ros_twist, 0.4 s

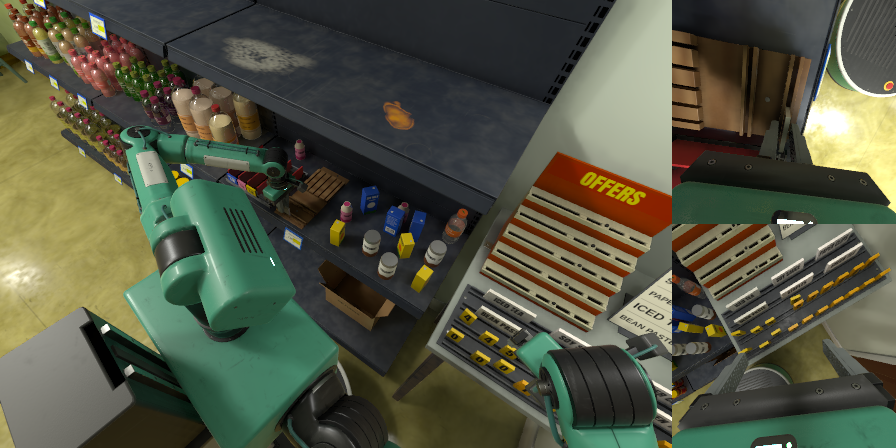R 357 -409 372, 41 -9 -91, -21 -98 0, 110. L 425 387 33, 0 0 -100, -99 -16 0, 17. Base. Camera 39 -248 916, 43 41 -81, 71 -70 2

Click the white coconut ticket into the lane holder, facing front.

right_twist: {linear: {x: 0.000, y: 0.000, z: 0.000}, angular: {x: 0.00, y: 0.00, z: 0.00}}
right_gripper: {position: 0.110}
left_twist: {linear: {x: 0.001, y: 0.000, z: 0.000}, angular: {x: 0.00, y: 0.00, z: 0.00}}
left_gripper: {position: 0.000}
cmd_vel: {linear: {x: 0.000, y: 0.000}, angular: {z: 0.000}}
